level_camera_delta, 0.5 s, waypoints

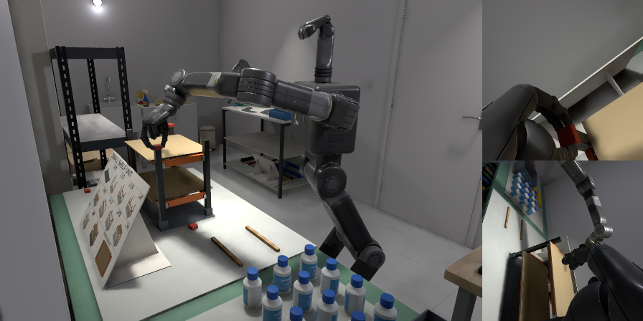R -49 189 1592, -42 84 -35, 19 -30 -94, 96, tips 15 -12 123, 23 106 124, 7 106 125, -10 40 66, -21 39 59. L -282 273 1046, 0 100 -1, 84 0 54, 22, tips 15 -26 124, 24 -63 125, 6 -64 125, -10 -43 56, -22 -42 51. Base. Camera 598, 0 30 95, 100 0 0

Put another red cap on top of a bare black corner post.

Rt501500500i500500500m500500500r500500500l500500500 L500501500500500500509t500506500i500495500m500495500r500500500l501500500 B500500500
